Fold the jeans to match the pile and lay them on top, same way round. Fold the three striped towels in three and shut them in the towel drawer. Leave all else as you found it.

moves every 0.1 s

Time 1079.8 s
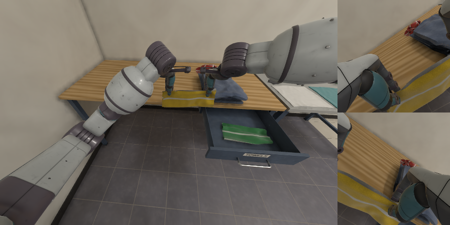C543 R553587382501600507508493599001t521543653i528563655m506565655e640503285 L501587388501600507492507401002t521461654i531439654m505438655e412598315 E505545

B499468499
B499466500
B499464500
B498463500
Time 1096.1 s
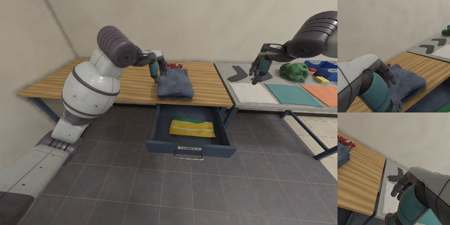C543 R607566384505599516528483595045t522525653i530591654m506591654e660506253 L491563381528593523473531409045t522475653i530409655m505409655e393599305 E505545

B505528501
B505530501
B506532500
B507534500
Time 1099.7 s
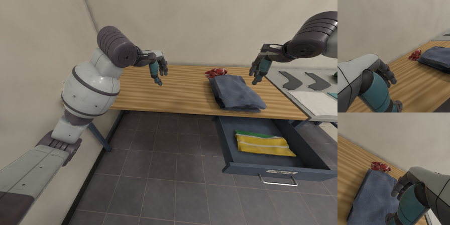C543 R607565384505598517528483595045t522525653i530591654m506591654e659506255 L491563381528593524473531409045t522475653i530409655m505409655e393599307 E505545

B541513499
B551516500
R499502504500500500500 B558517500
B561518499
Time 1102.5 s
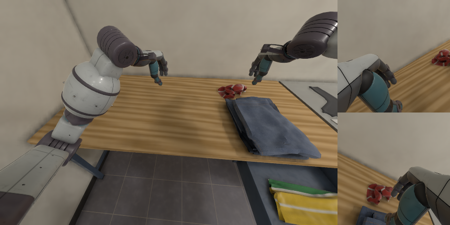C544 R607567384505599516528483595045t522525653i530591654m506591654e660506250 L491564380528593522473530409045t522475653i530409655m505409655e393599303 E505545

hold
hold
hold
hold
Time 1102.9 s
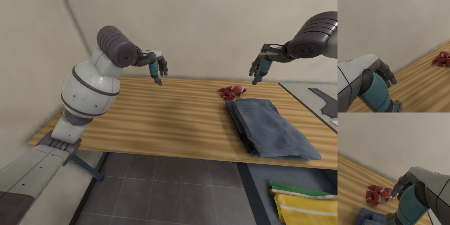C543 R607565384505598517528482594045t522525653i530591654m506591654e660506254 L491563381528593523473531409045t522475653i530409655m505409655e393599307 E505545

hold
hold
hold
hold
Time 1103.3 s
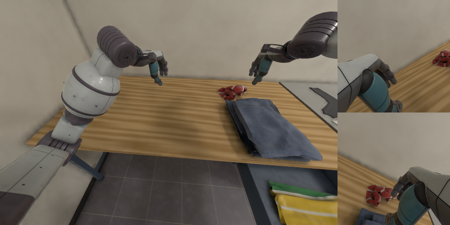C543 R607566384505598516528483595045t522525653i530591654m506591654e660506252 L491563381528593523473531409045t522475653i530409655m505409655e393599305 E505545

hold
hold
R502503507499497500500t500497500i500502500m500503500
R504506514499494500500t500494500i500506500m500506500
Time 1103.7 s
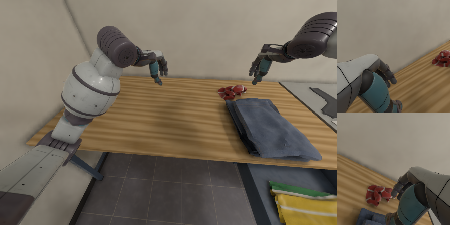C543 R607566384505598516527483595046t522525653i530591654m506591654e660506253 L491563381528593523473531409045t522475653i530409655m505409655e393599305 E505545

R506510521498490500500t500493500i500507500m500507500
R508514527497487501500
R509517530497486501500
R509518529498486501500
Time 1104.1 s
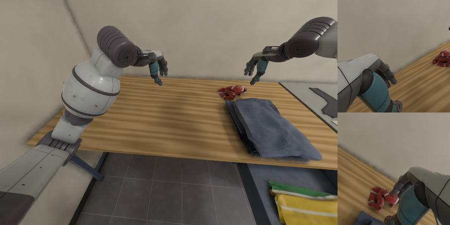C543 R610572395502599512509488599060t522518653i530598654m506598654e657506259 L491563381528593523473531409045t522475653i530409655m505409655e393599305 E505545

R509519527498486501500
R509520527498486501500e492511521
R509521526498486500500e491515524
R509523526497486500500
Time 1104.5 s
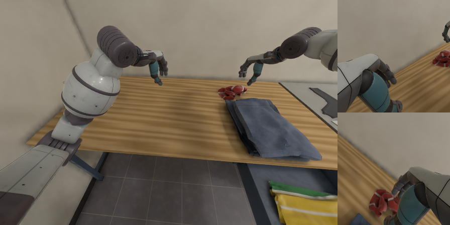C543 R614580406500600508489492599060t522518653i530598654m506598654e653510269 L491563381528593523473531409045t522475653i530409655m505409655e393599305 E505545

R509525525497486500500
R509527524497486500500
R509529522497487499500
R509529521498487499500
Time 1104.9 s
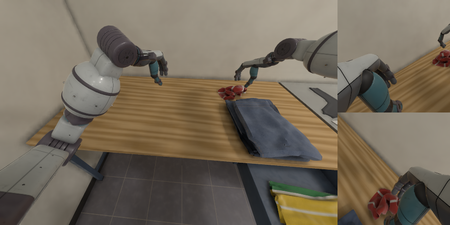C543 R617591416499600502469497595060t522518653i530598654m506598654e647519281 L491563381528593523473531409045t522475653i530409655m505409655e393599305 E505545

R507525517498489499500
R505519512498492499500
R502510506
hold
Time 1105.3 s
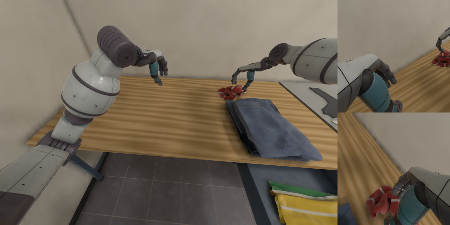C543 R619600421500600499457501590060t522518653i530598654m506598654e642526289 L491563380528593523473531409045t522475653i530409655m505409655e393599305 E505545

hold
hold
R499503499500501500500t500503500i500499500m500499500
R497506498500503500500t500507500i500495500m500495500
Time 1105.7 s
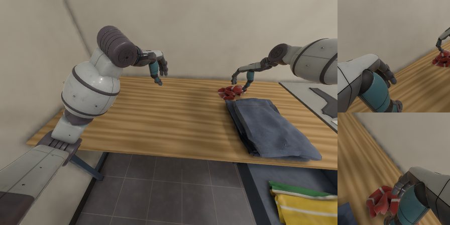C543 R619600421500600500458500591059t522518653i530598654m506598654e642526289 L491563381528593523473531409045t522475653i530409655m505409655e393599305 E505545

R494509496500506499500t500506500
R492510495499508499500t500504500i500496500m500495500
R492512495499508500500t500503500i500496500m500496500
R493513497499508500500i500496500m500496500
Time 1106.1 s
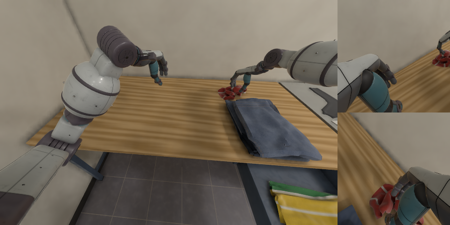C543 R617604420500600499467501595048t522524653i530593654m506592654e643524288 L491563381528593523473531409045t522475653i530409655m505409655e393599305 E505545

R494514497499508499500t500502500i500499500m500499500
R495513498499508499500t500511498i500494499m500497499
R497513498499507500500t500501500i500499500m500499500
R499514499499505500500t500505499i500497500m500498500
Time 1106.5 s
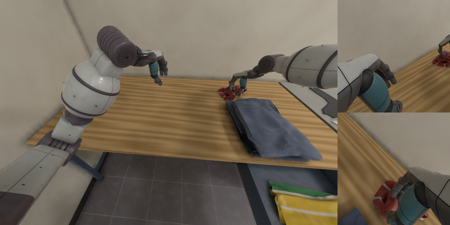C543 R615610418501600497478503598036t522531652i530587654m506589654e642522288 L491563381528593523473531409045t522475653i530409655m505409655e393599305 E505545

R500515500499504500500t499495501i500502501m500500501
R500514501500503500500
R500514500500502499500
R500515500499502499500
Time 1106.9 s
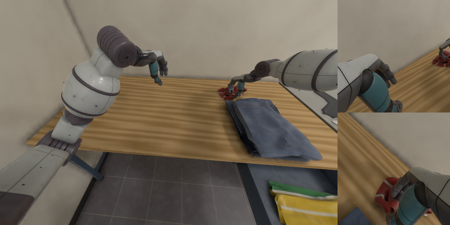C543 R615616418501600496483504598042t521527653i530589655m506589655e641523290 L491563380528593523473531409045t522475653i530409655m505409655e393599305 E505545

R499515500499502500500
R500514500500502500500e499507502
R500512500500502500500e499507503
R500509500500502500500
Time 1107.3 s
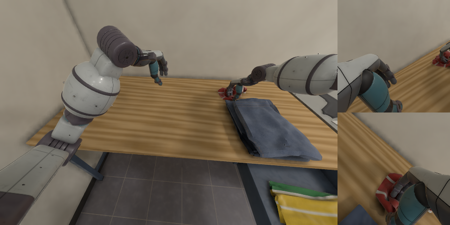C543 R615622418501600495486505599042t521527653i530589655m506589655e640525291 L491563381528593523473531409045t522475653i530409655m505409655e393599305 E505545

R500505500
hold
R500500500
Rm500501500
Rt500502500i500498500m500498500
Rt500505500i500495500m500495500
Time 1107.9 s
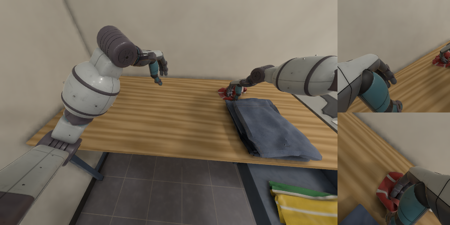C543 R615623418501600495487505599042t521527653i530589655m506589655e639526291 L491563381528593523473531409045t522475653i530409655m505409655e393599305 E505545

hold
Rt500504500i500495500m500495500
Rt500504500i500495500m500495500
Ri500495500m500495500
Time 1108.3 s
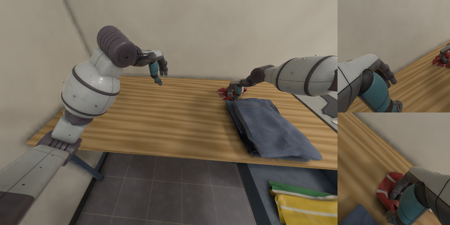C543 R615623418501600495487505599030t521532653i530583655m506582655e639526291 L491563381528593523473531409045t522475653i530409655m505409655e393599305 E505545

Rt500504500i500495500m500495500
Rt500504500i500495500m500495500
Rt500504500i500495500m500495500
Rt500504500i500495500m500495500
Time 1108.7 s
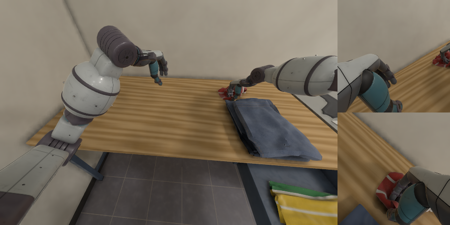C543 R615623418501600495487505599020t521536653i530577655m506577655e639526291 L491563380528593523473531409045t522475653i530409655m505409655e393599305 E505545

Rt500504500i500494500m500495500
Rt500504500i500494500m500495500
Rt500505500i500494500m500494500
Rt500505500i500494500m500494500
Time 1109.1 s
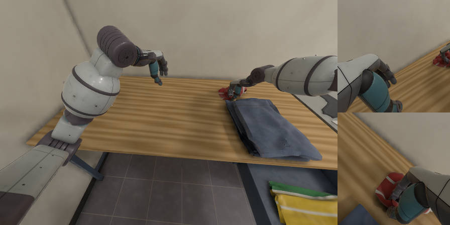C543 R615623418501600495487505599010t522541653i529570655m506571655e639526291 L491563381528593523473531409045t522475653i530409655m505409655e393599305 E505545

Rt500505500i500494500m500494500
Rt500505500i500493499m500494499
Rt500506500i500493499m500494500
Rt500503499i500495499m500498499
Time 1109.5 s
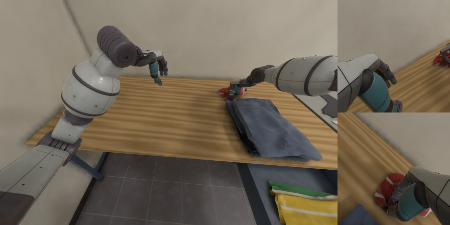C543 R615623418501600495487505599002t521543654i530565656m506565655e639526291 L491563381528593523473531409045t522475653i530409655m505409655e393599305 E505545

Rt501515495i500489496m500495497
Rt503527491i499482493m501490495
Rt504535486i498477490m501487494
hold
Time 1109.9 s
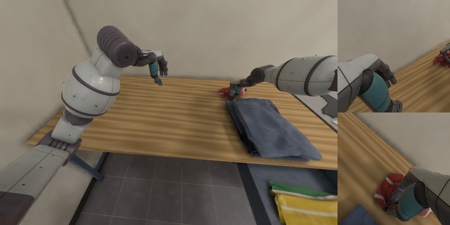C543 R615623418501600495487505599000t521543654i531563655m506564655e639526291 L491563381528593523473531409045t522475653i530409655m505409655e393599305 E505545

Rt504535486
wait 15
R499494501
R498486503501501501500
R496477504501501502500
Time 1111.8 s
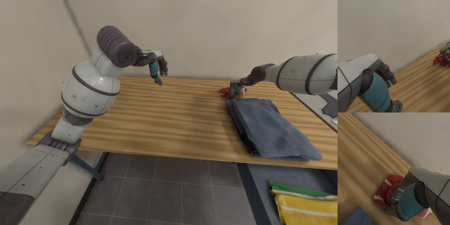C543 R614620419500600496488504599000t521543654i532562655m506563655e639524291 L491563380528593523473531409045t522475653i530409655m505409655e393599305 E505545

R495472504501501503500
R494469504502502503500
R493469503502502503500
R493470502502502503500
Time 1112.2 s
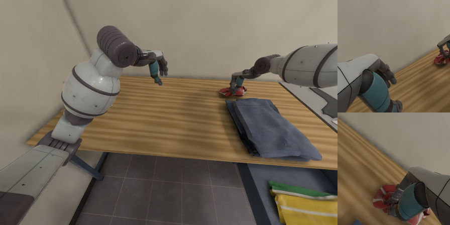C543 R611608421496600498490501599000t521543654i532562655m506563655e640519289 L491563381528593523473531409045t522475653i530409655m505409655e393599305 E505545

R493470502502502503500
R491471501502502503500
R490470501502501503500
R488471501502501503500
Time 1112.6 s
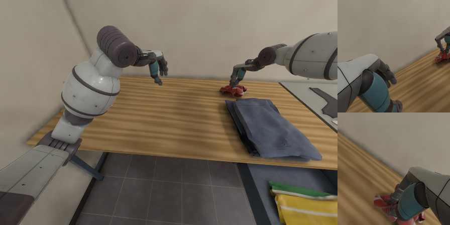C543 R608595421492600502492498600000t521543654i532562655m506563655e641514287 L491563381528593523473531409045t522475653i530409655m505409655e393599305 E505545

R487471500503502504500
R486472500503502504500
R486472499503502504500
R485472499502501504500e502491494
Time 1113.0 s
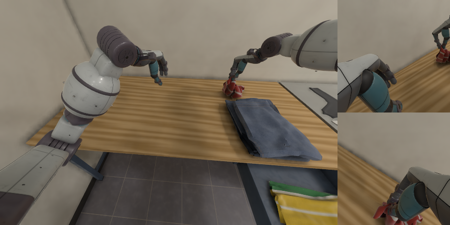C543 R602583422487599506495493600000t521543654i532562655m506563655e642509284 L491563381528593523473531409045t522475653i530409655m505409655e393599305 E505545

R484473498502501503500e502493495
R486478498502501503500
R490485499502501502500
R495492500
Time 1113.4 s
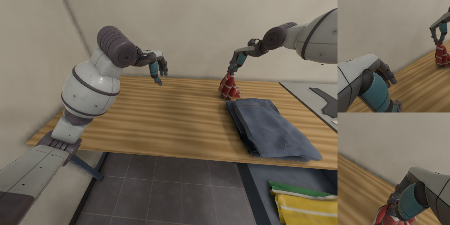C543 R596574421483598510497490599000t521543654i532562655m506563655e643506283 L491563381528593523473531409045t522475653i530409655m505409655e393599305 E505545

hold
R500500500
hold
hold
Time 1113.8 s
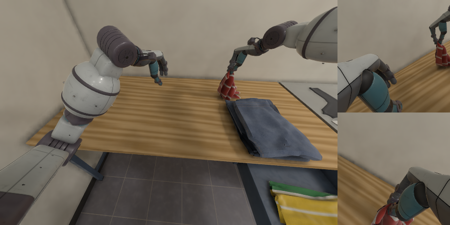C543 R595573421483598510497490599000t521543654i532562655m506563655e643506282 L491563380528593523473531409045t522475653i530409655m505409655e393599305 E505545

hold
hold
hold
hold
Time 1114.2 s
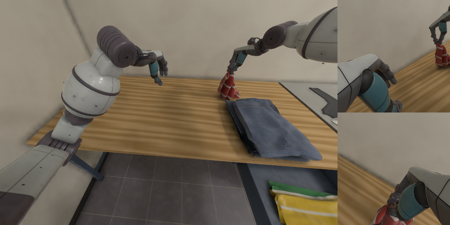C543 R595573421483598510497490599000t521543654i532562655m506563655e643506282 L491563381528593523473531409045t522475653i530409655m505409655e393599305 E505545

hold
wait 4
R498492499501501501500
R495483498501501502500
R492471497502501502500
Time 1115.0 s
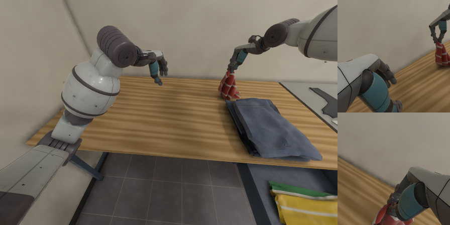C543 R594570421482598511498489599000t521543654i532561655m506563655e643504281 L491563380528593523473531409045t522475653i530409655m505409655e393599305 E505545

R489465496503501503500
R488462496503501503500
R488463495503501503500
R488463494503501504500
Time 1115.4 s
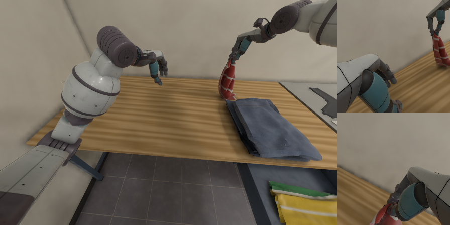C543 R589554419478596516500484599000t521543654i532561655m506563655e643499278 L491563381528593523473531409045t522475653i530409655m505409655e393599305 E505545

R488464493503501504500
R488464493503501503500
R488463493503501503500e502492492
R487464493503501504500e502492492
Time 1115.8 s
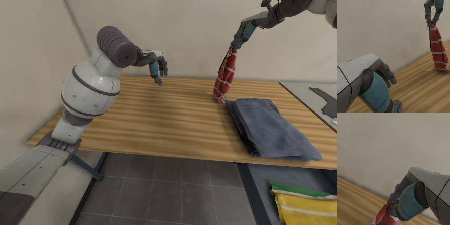C543 R585541417474594520503480598000t521543654i531561655m506563655e644494274 L491563381528593523473531409045t522475653i530409655m505409655e393599305 E505545

R487465492504501504500e502491491
R487465491504501503500
R486465490503500503500
R485463489503500503500
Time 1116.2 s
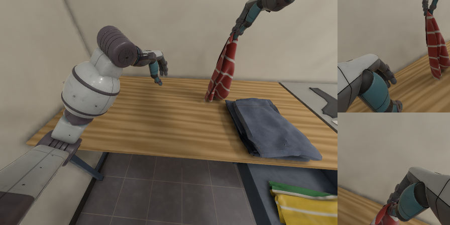C543 R579526414469592525505475597000t521543654i531561655m506563655e645489271 L491563381528593523473531409045t522475653i530409655m505409655e393599305 E505545

R485462488504501503500
R485462485504501502500
R485463484504501502500
R485464482503500503500
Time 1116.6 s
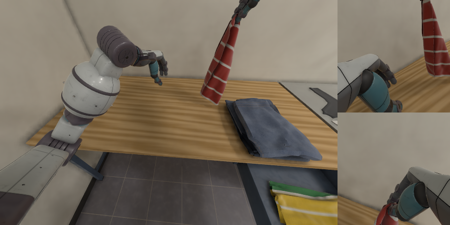C543 R573510408467589531507470595000t520543654i531561655m506563655e645483266 L491563381528593523473531409045t522475653i530409655m505409655e393599305 E505545

R485467481503500503500e503493488
R486470480504501503500e504495488
R487473480504501503500
R488477478503501502500
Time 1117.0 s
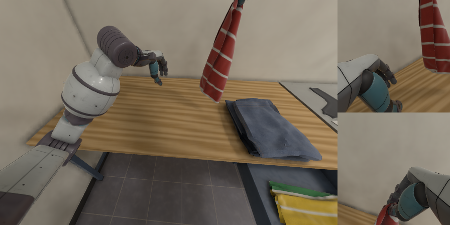C543 R566494399463585537510464593000t520543654i531561655m506563655e646480260 L491563381528593523473531409045t522475653i530409655m505409655e393599305 E505545

R488481477502500502500
R489484475502500502500
R490486473
R491486470501501501500
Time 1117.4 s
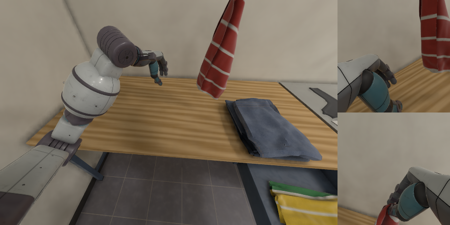C543 R561487389461583540512462592000t520543654i531561655m506563655e648478254 L491563381528593523473531409045t522475653i530409655m505409655e393599305 E505545

R491486467
R492488464501500501500e509503481
R492489462501500501500e510505480
R494491460501501501500e510505478
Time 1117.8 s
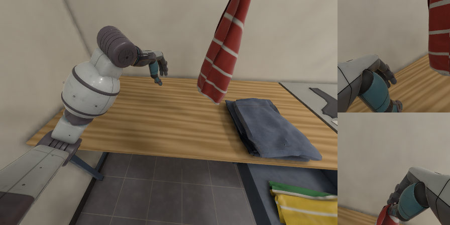C543 R558482374460582542514460591000t520543654i531561655m506563655e652479245 L491563381528593523473531409045t522475653i530409655m505409655e393599305 E505545

R494491458e510505477
R494493456501500501500e510507477
R495495456e511509477
R497498463500500500500
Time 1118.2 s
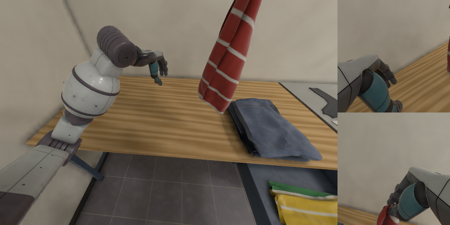C543 R555479358460580544515458590000t520543654i532561655m506563655e656482235 L491563381528593523473531409045t522475653i530409655m505409655e393599305 E505545

R498500474500500500500
R499500487
R499500496
hold
